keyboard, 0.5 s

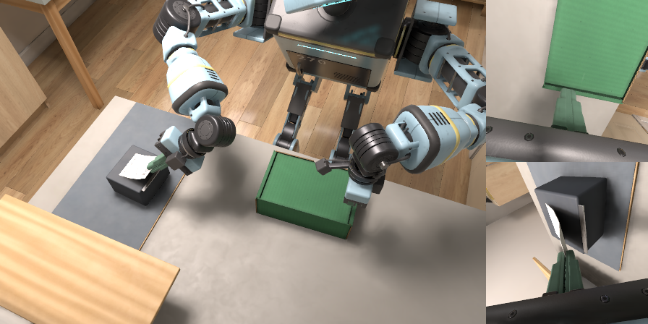R -258 802 540, -80 60 -3, 58 76 -28, 0. L 216 812 439, 0 100 1, 34 -1 94, 0. Base. Camera 941, -4 83 56, 100 5 0

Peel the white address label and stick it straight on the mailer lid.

R> a21 r49 w11 k3 l6
